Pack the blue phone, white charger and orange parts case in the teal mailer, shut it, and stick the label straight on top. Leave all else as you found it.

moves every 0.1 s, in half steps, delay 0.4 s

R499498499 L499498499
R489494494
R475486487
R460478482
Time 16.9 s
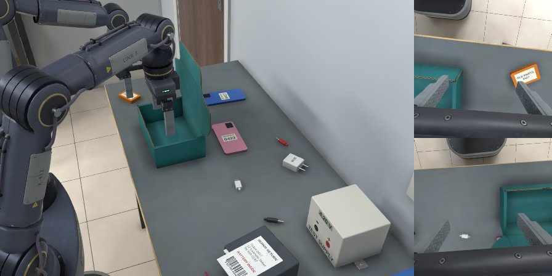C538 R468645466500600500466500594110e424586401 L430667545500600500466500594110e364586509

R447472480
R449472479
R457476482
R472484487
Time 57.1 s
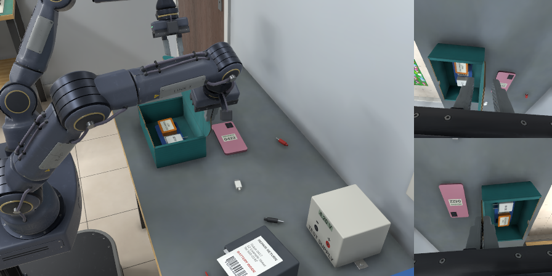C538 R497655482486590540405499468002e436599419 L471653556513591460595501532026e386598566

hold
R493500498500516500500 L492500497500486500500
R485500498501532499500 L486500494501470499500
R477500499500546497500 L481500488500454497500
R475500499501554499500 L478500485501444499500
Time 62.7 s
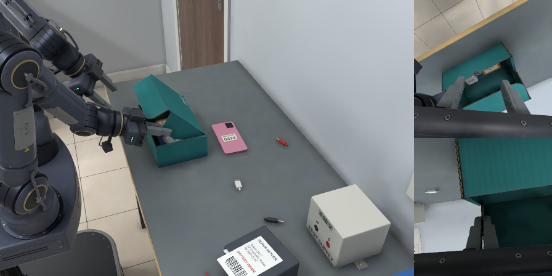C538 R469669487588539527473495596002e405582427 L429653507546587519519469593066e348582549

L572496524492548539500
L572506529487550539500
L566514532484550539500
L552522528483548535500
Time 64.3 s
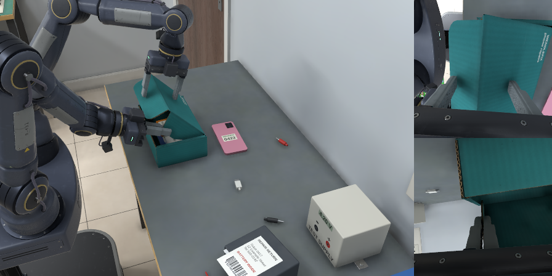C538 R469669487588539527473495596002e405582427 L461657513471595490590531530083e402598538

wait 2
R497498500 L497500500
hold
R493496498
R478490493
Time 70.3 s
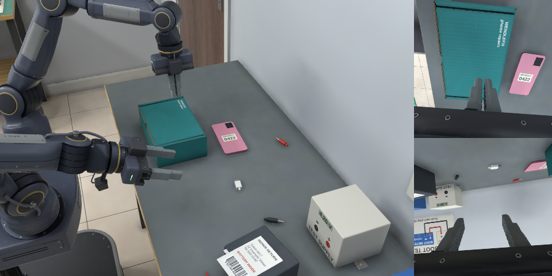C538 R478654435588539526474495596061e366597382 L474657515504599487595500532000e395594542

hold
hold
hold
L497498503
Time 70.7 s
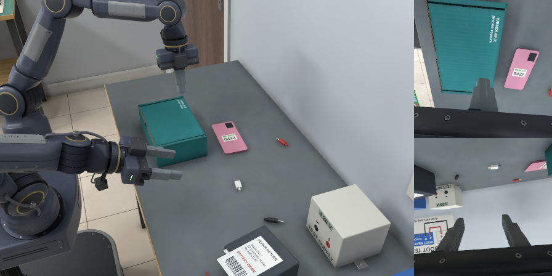C538 R478654435588539526474495596061e366597382 L477655516506599484595500532000e397595542

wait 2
L499500501
hold
B499497500
B497486500
B494472500
B492459500
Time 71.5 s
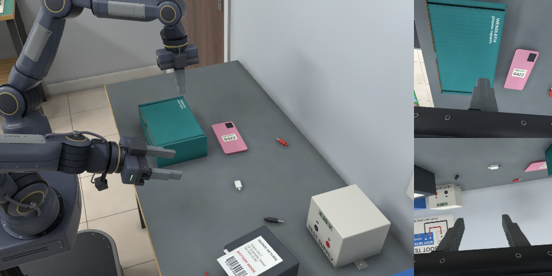C538 R478654435588539526474495596061e366597382 L477655516506599484595500532000e397595542

B490449500
B489445500
B489444501
B490448501
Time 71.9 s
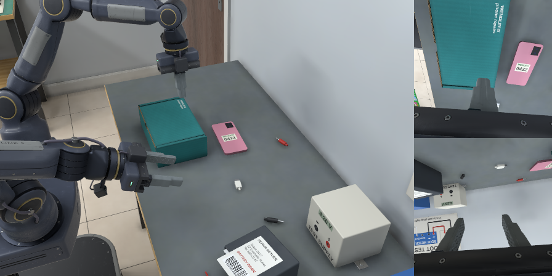C538 R479653427588539526474495596061e367597376 L478655508506598483595500532000e398595536

B491457500
B493468500
B496481500
hold
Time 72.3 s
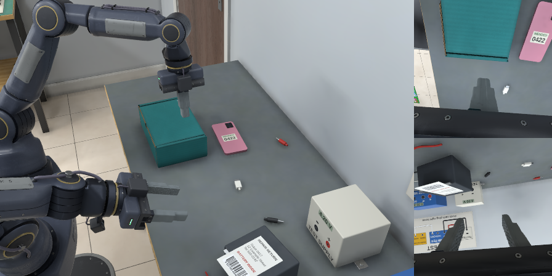C538 R482654401588539527473495596061e370597352 L481655483506599484595500532000e401595512

hold
hold
hold
hold
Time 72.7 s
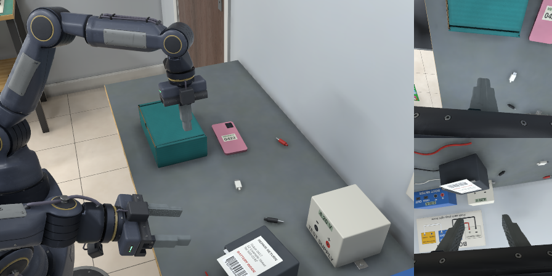C538 R484654389588539527473495596061e372597337 L483655471506599484595500532000e403595498

L497498500
hold
hold
R503504500482496495500
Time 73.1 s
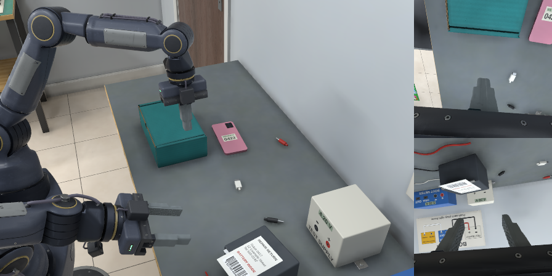C538 R484654390588539526473495596061e372597337 L483655471506599484595500532000e403595497

R509510498461494492500
R514514495444490491500
R517518492431488489500
R517520492424486490500
R519520494423484492500
R520520493422484495500
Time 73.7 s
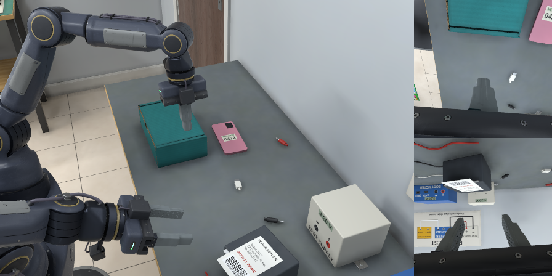C538 R485655390589540523471509595061e374595339 L483655471506599484595500532000e403595497

R520520493424484499500
R520522493422484500500
R520522493423484502500
R520520493425484503500
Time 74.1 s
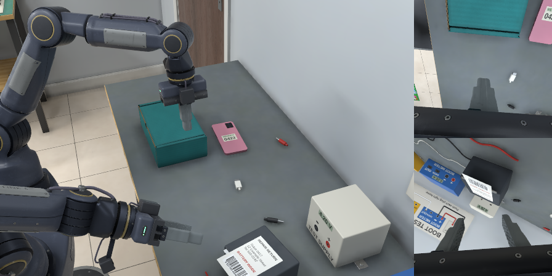C538 R489659388590543509464560571061e383588349 L483655471506599484595500532000e403595497

R519518494429484505500
R514516495440486505500
R510510496459490505500
R503504497476496503500
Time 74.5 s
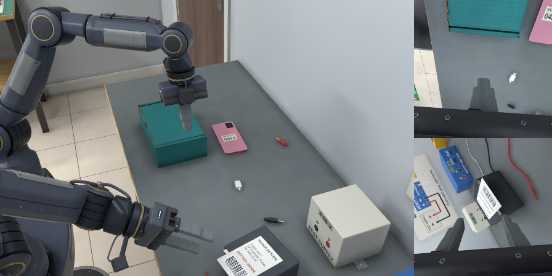C538 R494665386589544494458588521061e395585357 L483655471506599484595500532000e403595497

R499500499
hold
hold
R510506499500498500500
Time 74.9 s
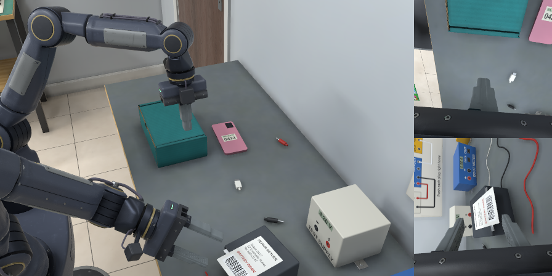C538 R498668385589543484454586477061e405584364 L483655471506599484595500532000e402595497

R521512497
R530516494501498499500
R533516495501498499500
R526514496
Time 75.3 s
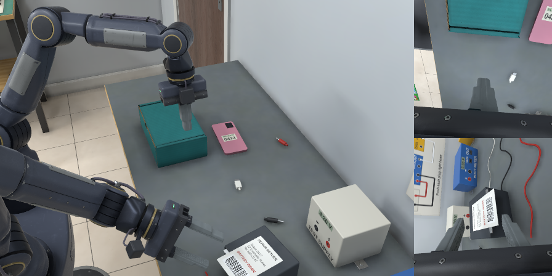C538 R498669385589543483454585474061e405584364 L483655471506599484595500532000e402595497

R519508497
R509502498
hold
R497498500
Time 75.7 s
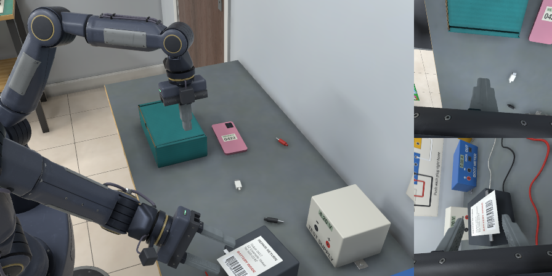C538 R505672384589543484455585473061e412585368 L483655471506599484595500532000e402595497

R499498501500500500460
R499498501500500500460
R497498500500500500460
hold
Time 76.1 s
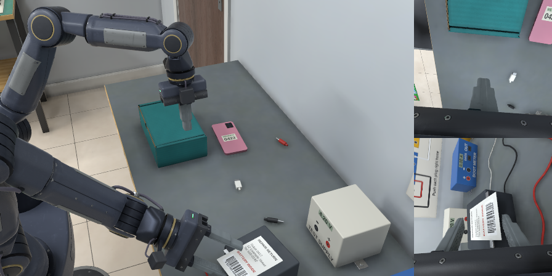C538 R508673383589543484455585473061e415585369 L483655471506599484595500532000e402595497

hold
R499498501500500500460
R504496504501498499466
hold
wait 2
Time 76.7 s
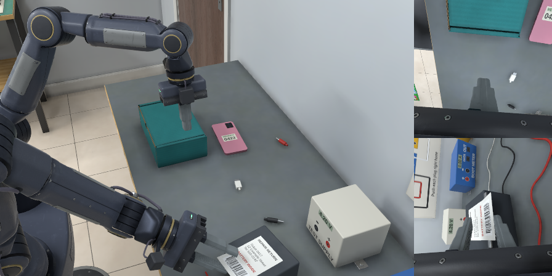C538 R507674382589543484454585473027e415585369 L482655471506599484595500532000e402595497

hold
hold
hold
hold
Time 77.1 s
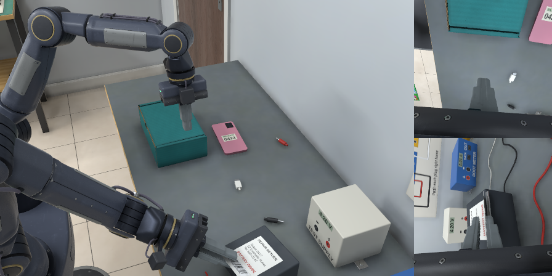C538 R508674383589543485454585474003e415585369 L483655471506599484595500532000e402595497

R496486498503500492500 L495500524
R488472495508500485500 L492500551
R479458492511500479500 L488498576
R473452497514500477500 L484498590
R468456515512502478500 L485498600
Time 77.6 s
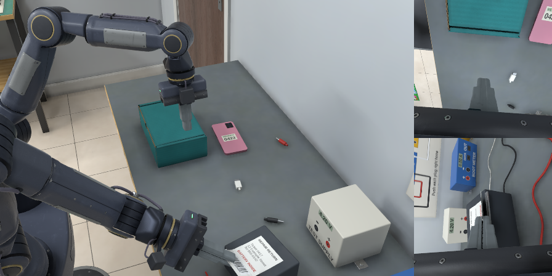C538 R507674383589543485454585474000e415585369 L483655471506599484595500532000e403595497

R464462538509502481500 L485498600
R461472565506502486500 L486498601
R459482583503504492500 L485498597
R461492594502504496500 L489500580
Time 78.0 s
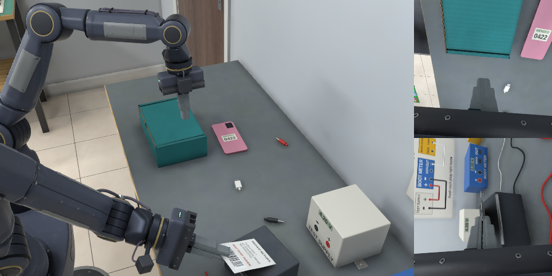C538 R504666382594531488467592481000e409585364 L480655487506598484595500533000e399594504

R462498599502502496500 L491498559
R465498599502502496500 L494498532
R467498600502502496500
R467498600502504496500
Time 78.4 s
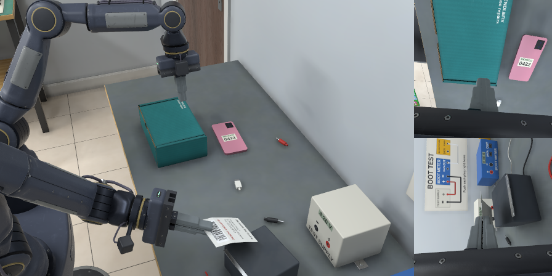C538 R496660395597522487477596487000e409584367 L478655508506598483595500532000e396595511

R467500600502504496500
R468500602502502496500
R468500599502502496500
R468500599500502494500
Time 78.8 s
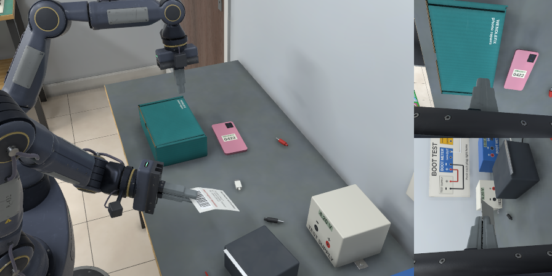C538 R488659417597519486479597488000e417584381 L477655517506598483595500532000e396596514

R469500600500502494500
R469500600502502496500
R467500600503502494500
R468500596503504492500
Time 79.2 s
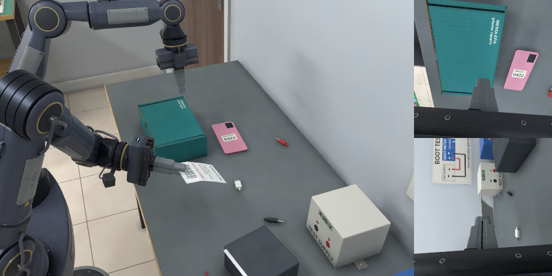C538 R481659439597516483482598490000e422588401 L477655517506598484595500532000e396596514

R470500595505506490500
R470504595506508489500e464544589
R468506596506508489500e447548591
R467508595506506489500e435554586
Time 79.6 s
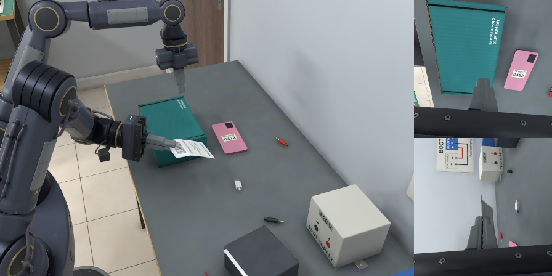C538 R474660462597513481485599491000e421594421 L477655517506598484595500532000e396596514

R467510595505506490500e445562579
R468512593505504493500e450566570
R471512588506504495500e450570564
R474508572503502494500
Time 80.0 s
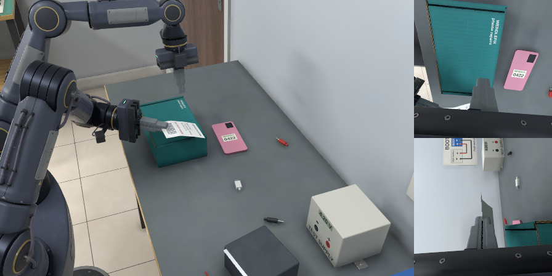C538 R468661483597506476492600496000e414604440 L477655517506598484595500532000e396596514

R482504551502500496500
R490502528
R498498507501500499500
hold
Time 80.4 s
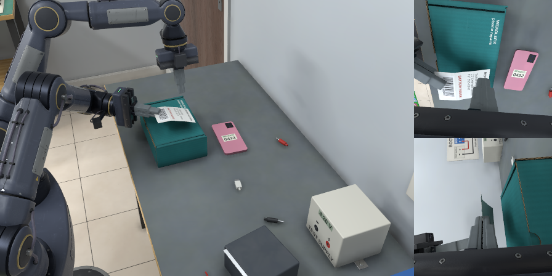C538 R461664504596502471498600500000e401618457 L477655517506598484595500532000e396596514

R500498497
hold
hold
R499498496 L499498496
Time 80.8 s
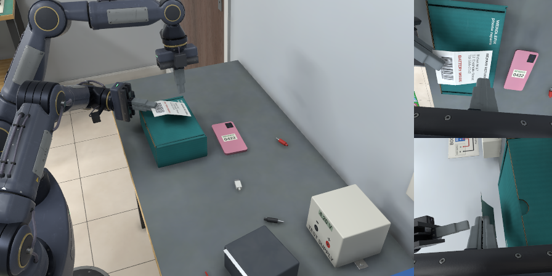C538 R458665512595500470500600500000e398625461 L477655517506598484595500532000e396596514

L500498494
hold
hold
hold
R497508497 L497510497
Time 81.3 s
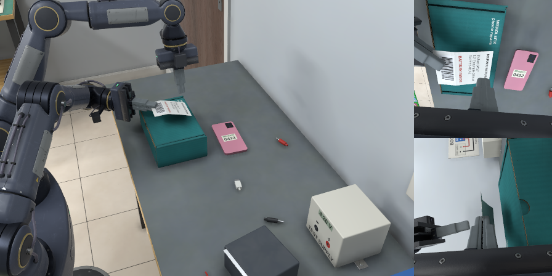C538 R458665512596500470500600500000e398625461 L477655517506598484595500532000e396596514

R497518497 L497524497
R499526496 L499538499
R499528496 L499546499
R499524499 L497548497
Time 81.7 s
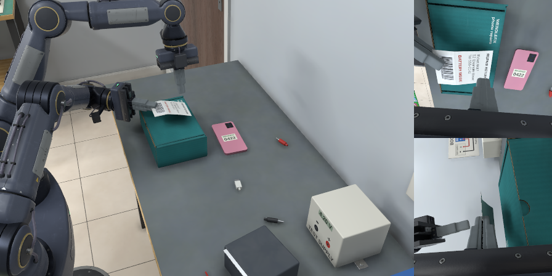C538 R458665512596500470500600501000e398625461 L477656516506598484595500532000e396596514

R499518499 L497546497500500500500
L497544497
L499538499
L499530499
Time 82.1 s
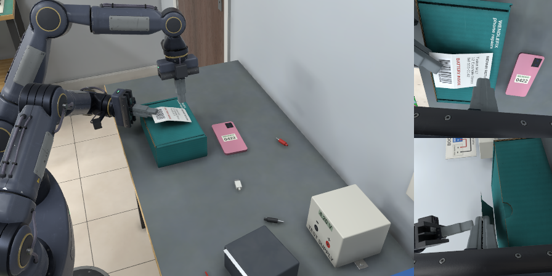C538 R458671511596500470500600500000e398628462 L477665516506598484595500532000e396597515

L497524497
L499516496
L500510497
L500508497
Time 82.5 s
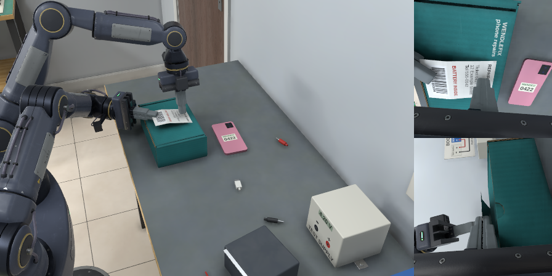C538 R458673511596500470500600500000e398630463 L477674516506598483595500533000e397598516

R497498497500500500500
hold
hold
R501494499
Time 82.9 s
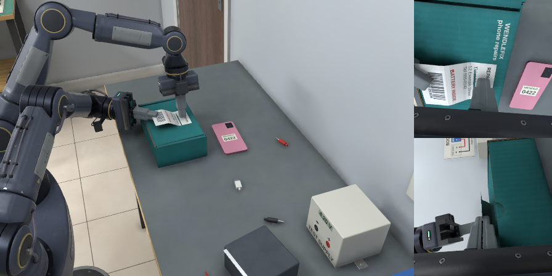C538 R458673512596500471500600500000e399629463 L476677516506598484595500533000e398599516

R503492500
R503490500
R503492500500500500515
R501494499
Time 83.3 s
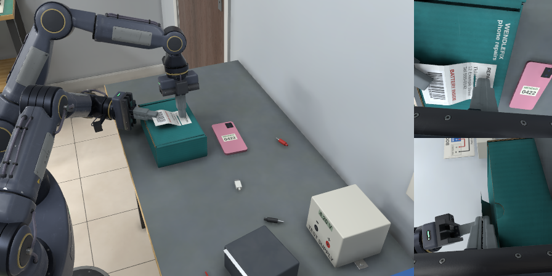C538 R458673511596500471500600500000e399629463 L476677516506598484595500533000e398599516

hold
hold
hold
hold
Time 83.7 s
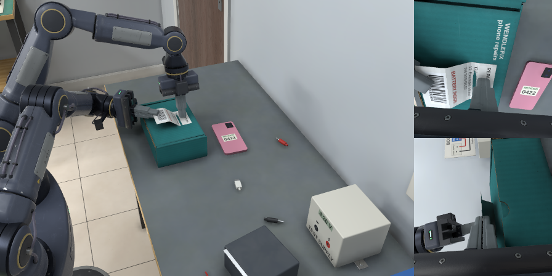C538 R459671512596500471500600500000e399629463 L476677516506598484595500533000e398599516

hold
R489498499
R476498500
R464496508
R461490511500500500503 L497504497
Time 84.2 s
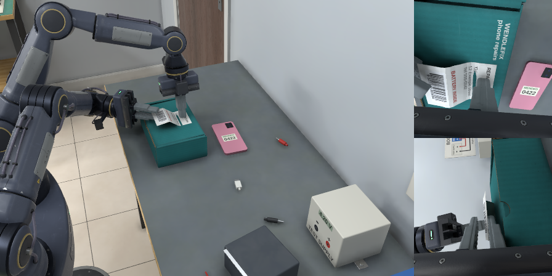C538 R459671512596500471500600500015e399629463 L476677516506598484595500533000e398599516

R466480504500496503500 L492498494
R481472493501492510510 L483494491
R510472469499484520500 L472490487
R530474446499478528510 L467490484
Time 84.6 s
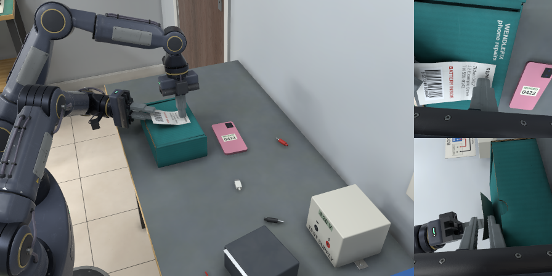C538 R455671513596500471500600500015e397629463 L476677516505599484595500533000e398599516

R539476430500472535500 L467498484
R541482423501468540510 L474508489
R541484420499468541500 L485510495
R539486421498468542509 L492504497
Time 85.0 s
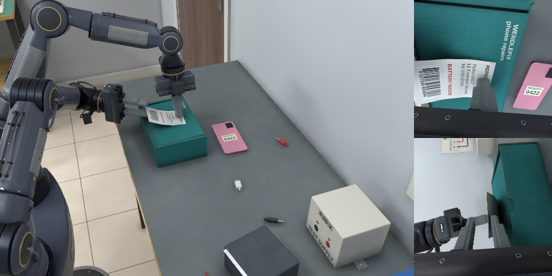C538 R452666511597508478492600499025e396619458 L473676515506598483595500533000e395597516

R537484421499468541500 L488496495
R534484424499468538506 L479490492
R526486439500474533500 L474488489
R519488453500480524500 L467492487
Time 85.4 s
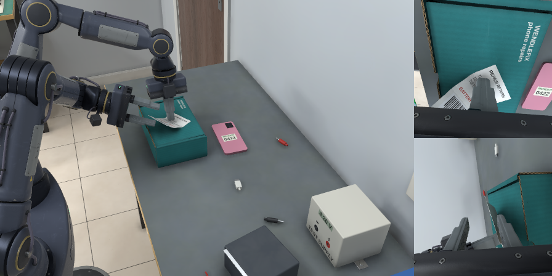C538 R461662495594535500465593493045e408595432 L468677513506598484595500532000e390594516

R510494475501490513500 L469502490
L476510492
L488514495
L493510498
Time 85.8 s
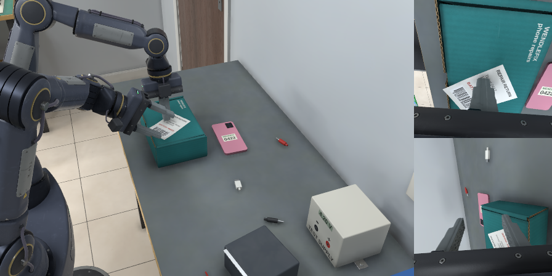C538 R469659480578560520443580482060e416585401 L464676512506598484595500533000e386592516

R499498499 L496506498
hold
hold
hold
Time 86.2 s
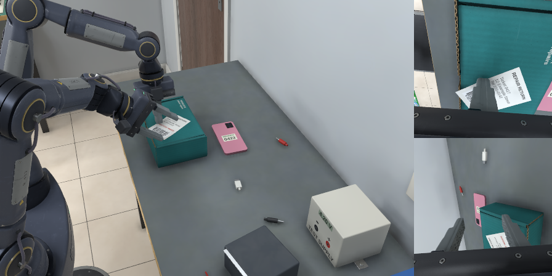C538 R470659477573564523439577479060e416584395 L459677510506598484595500532000e383591515

L493488501
L487470506500496503511
L478454520500490500500
L467446535500482500528
R499498499 L452448551500476500500
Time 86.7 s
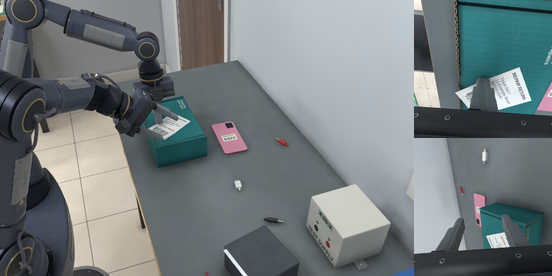C538 R470659477573564523439577480060e416584395 L459677510506598484595500532000e383590515

L440452565500470500535
L434456570500468500500
L434456570500468500522
L436456569499468501500
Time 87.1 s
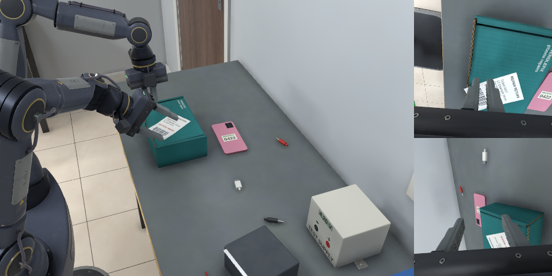C538 R470658477573564523439577480060e416584395 L453667516507598484591500542017e376588515

L440458565500470503511
L448464555501476501500
L461474538500482500500
L478486520500490500500
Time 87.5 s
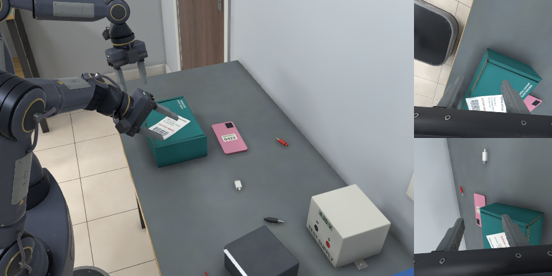C538 R470658477573564523439577480060e416584395 L439657532512598486578500563061e361585514

L494494505
hold
hold
B499501500
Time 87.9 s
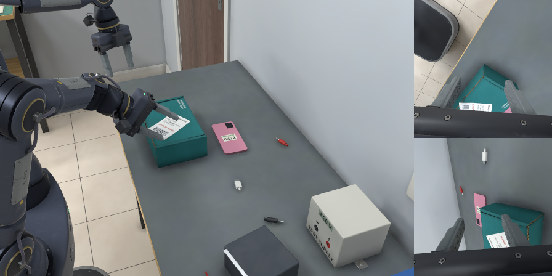C538 R470658477573564523439577480060e416584395 L429651543513598488566500575070e353585512

B496508500
B489521500
L494500503 B483534501
B479543501
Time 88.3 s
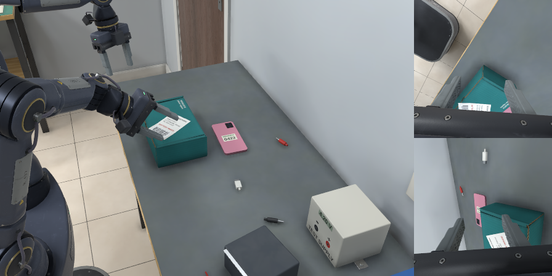C538 R470658477573564523439577480060e416584395 L429651543513598488566500575070e353585512

B478543501
B481537501
B487525501
B495511501
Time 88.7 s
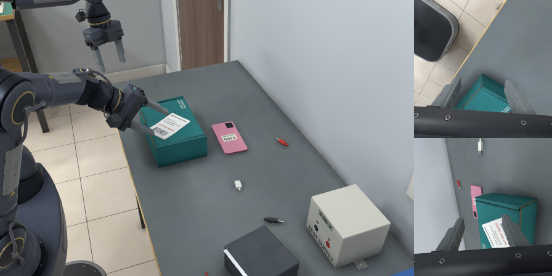C538 R462658485573564524439577480060e409584401 L420650552513598488566500575070e346585518

hold
hold
hold
hold
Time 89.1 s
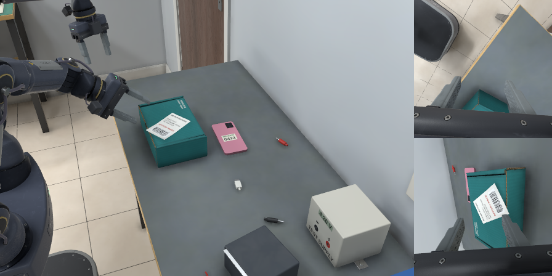C538 R450658497573564523439577479060e397584414 L408651564513598488566501576070e333585531

hold
hold
R496504498502500490500 L519504485500508500482
R492512497505502479491 L540510472500518500460
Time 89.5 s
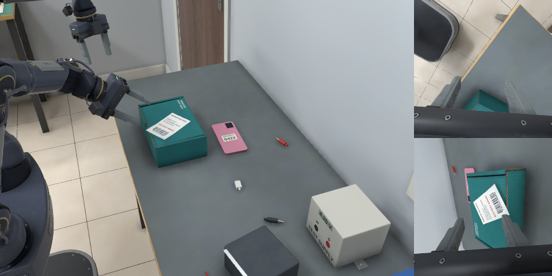C538 R450658497573564524439577479060e397584414 L408651563513598488566501575070e333585531

R487520498509502471500 L560518459501528501460
R485526498510502464476 L575522451503534500460
R483534499513502458500 L582524448501534499500
R484540501515500457475 L582524448501532499500
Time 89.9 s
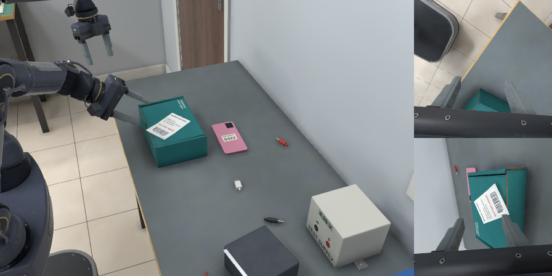C538 R450659497576560524443580480060e396584415 L411652561512598487569501573070e334585532

R486546502515498457500 L583524446500526500500
R489548502516496458500 L583526446499518499460
R491540502515496465500 L583528446500514497460
R494530500511496474500 L583530446500512497470
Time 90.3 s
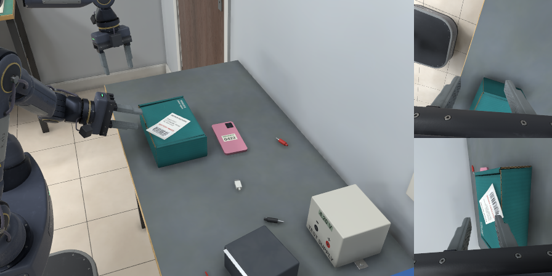C538 R447666497590534527468594488030e395586427 L428657551508599486584501554063e347587535

R497516497508498485500 L579532447499512499500
L569536457500512500500
R499500499 L550536469501510499500
L531536478500506497500
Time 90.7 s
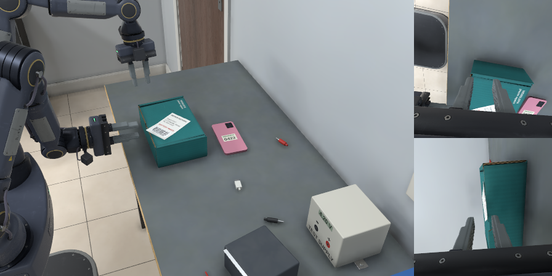C538 R445676498595505532496600498027e395598452 L447663540507599485591500541030e364592536

L515532487
L503528494
L499518499500500500500
L499512499
